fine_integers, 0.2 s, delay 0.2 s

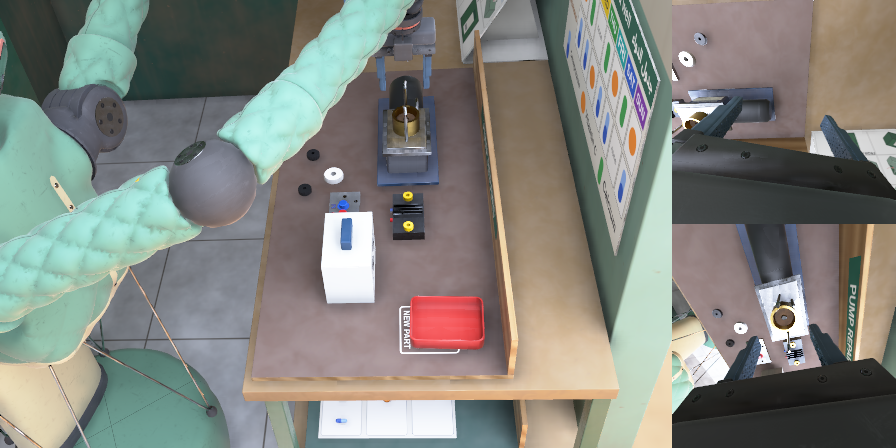R 674 423 211, 0 0 -100, 96 27 0, 68. L 533 619 237, 0 0 -100, 0 100 0, 110. Camera 1005 -724 1125, -27 62 -73, 95 31 -9
67410,42305,21121,-19013,-24987,3,6804,53322,61926,23745,18,-31401,31,11000

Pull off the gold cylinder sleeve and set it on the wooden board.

67454,42330,20531,-19038,-24986,47,6753,53333,61901,23752,14,-31409,13,11000
